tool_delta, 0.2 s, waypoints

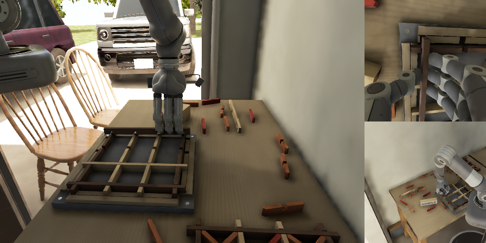R -46 325 630, -2 99 -16, -8 -16 -98, 6, tips 0 -16 176, 30 13 178, 0 13 178, -30 13 178. Base. Camera 396, -1 44 90, 100 3 0

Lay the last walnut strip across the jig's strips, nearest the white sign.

R500499507501500500494t500508497i500496498m500497500r500495499 B500500500
